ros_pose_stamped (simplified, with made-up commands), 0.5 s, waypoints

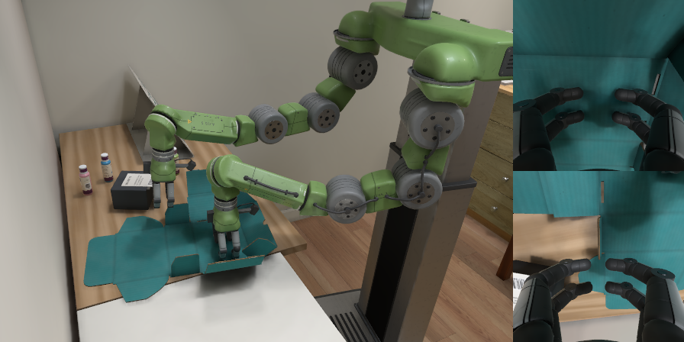R 672 -103 79, 9 0 -100, -1 100 0, 18, tips 19 -17 131, 18 17 131, -18 16 130, -18 -17 131. L 515 45 0, 1 -2 -100, -1 100 -2, 40, tips 18 28 130, 18 -28 130, -18 -28 130, -18 28 130. Base. Camera 672 935 773, -23 -84 -50, -97 25 2
right_pose: {position: {x: 0.6716, y: -0.1029, z: 0.0790}, orientation: {x: -0.004, y: 0.999, z: 0.002, w: 0.046}}
right_gripper: {position: 0.0177}
right_thumb: {thumb_x: 0.0187, thumb_y: -0.0168, thumb_z: 0.1309}
right_index: {index_x: 0.0184, index_y: 0.0170, index_z: 0.1306}
right_middle: {middle_x: -0.0184, middle_y: 0.0164, middle_z: 0.1305}
right_ring: {ring_x: -0.0184, ring_y: -0.0166, ring_z: 0.1308}
left_pose: {position: {x: 0.5148, y: 0.0447, z: 0.0001}, orientation: {x: -0.003, y: 1.000, z: -0.009, w: 0.005}}
left_gripper: {position: 0.0397}
left_thumb: {thumb_x: 0.0182, thumb_y: 0.0281, thumb_z: 0.1300}
left_index: {index_x: 0.0184, index_y: -0.0276, index_z: 0.1302}
left_middle: {middle_x: -0.0184, middle_y: -0.0277, middle_z: 0.1303}
left_ring: {ring_x: -0.0184, ring_y: 0.0275, ring_z: 0.1299}
base: {forward: 0.0000, left: 0.0000, turn_left: 0.000}

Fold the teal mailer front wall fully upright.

right_pose: {position: {x: 0.6761, y: -0.1005, z: 0.0644}, orientation: {x: -0.004, y: 0.999, z: 0.002, w: 0.044}}
right_thumb: {thumb_x: 0.0187, thumb_y: -0.0167, thumb_z: 0.1310}
right_index: {index_x: 0.0184, index_y: 0.0162, index_z: 0.1305}
right_middle: {middle_x: -0.0184, middle_y: 0.0166, middle_z: 0.1300}
right_ring: {ring_x: -0.0184, ring_y: -0.0163, ring_z: 0.1304}
left_pose: {position: {x: 0.5132, y: 0.0461, z: -0.0165}, orientation: {x: -0.001, y: 1.000, z: -0.017, w: -0.002}}
left_gripper: {position: 0.0418}
left_thumb: {thumb_x: 0.0184, thumb_y: 0.0285, thumb_z: 0.1346}
left_index: {index_x: 0.0184, index_y: -0.0296, index_z: 0.1322}
left_middle: {middle_x: -0.0184, middle_y: -0.0273, middle_z: 0.1307}
left_ring: {ring_x: -0.0184, ring_y: 0.0374, ring_z: 0.1350}
base: {forward: -0.0004, left: 0.0001, turn_left: 0.000}
